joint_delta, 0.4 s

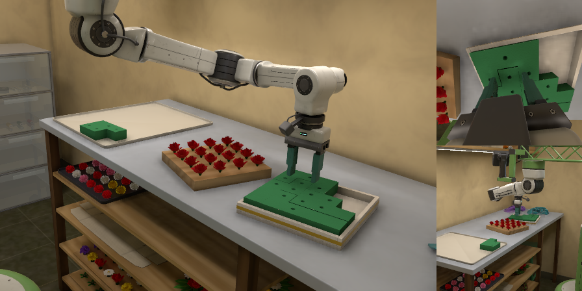R joints 13 73 82 81 -72 -95 -103, 631 -443 66, 0 0 -100, 20 -98 0, 54. Torso joints 333. Base. Camera -220 -1026 484, 65 68 -33, 73 -68 4

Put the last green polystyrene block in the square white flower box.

R502513485504489482497500 B500500500
